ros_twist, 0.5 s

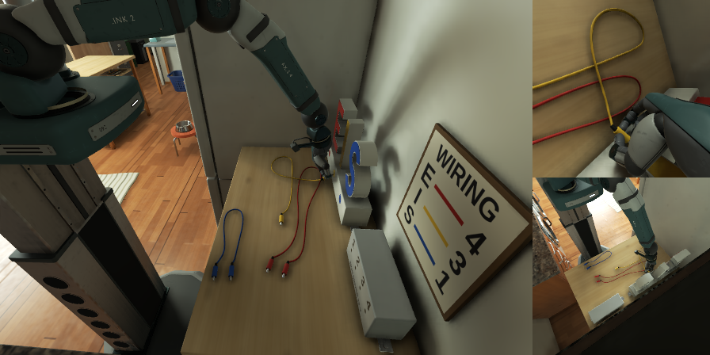R 666 193 23, 39 -49 -78, 0 84 -54, 0, tips 17 36 106, 19 56 108, 7 45 63. Base. Camera 503 -454 541, -5 78 -62, 100 5 -3

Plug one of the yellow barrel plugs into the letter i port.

twist: {linear: {x: 0.017, y: -0.001, z: -0.001}, angular: {x: -0.01, y: 0.00, z: 0.00}}
gripper: {position: 0.000}
thumb: {thumb_x: 0.000, thumb_y: 0.000, thumb_z: 0.000}
index: {index_x: 0.000, index_y: 0.000, index_z: 0.000}
middle: {middle_x: 0.000, middle_y: 0.000, middle_z: 0.000}
cmd_vel: {linear: {x: -0.001, y: 0.000}, angular: {z: 0.001}}
